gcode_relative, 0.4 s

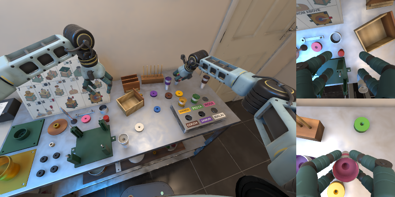R 696 -295 918, 46 9 -88, 18 -98 0, 12, tips 19 -14 129, 19 14 129, -19 19 130, -19 -19 130. L 532 146 1038, 0 0 -100, 0 -100 0, 48, tips 19 32 131, 19 -32 131, -19 -32 131, -19 32 131. Base. Head -8 50. Camera 132 -11 1419, 63 -9 -77, -14 -99 0

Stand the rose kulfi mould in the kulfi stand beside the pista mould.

T1 G91 G1 X-13.0 Y-7.9 Z46.6 A-0.4 B1.8 C0.0 S10.0
T2 G91 G1 X0.0 Y0.0 Z0.0 A0.0 B0.0 C0.0 S48.0
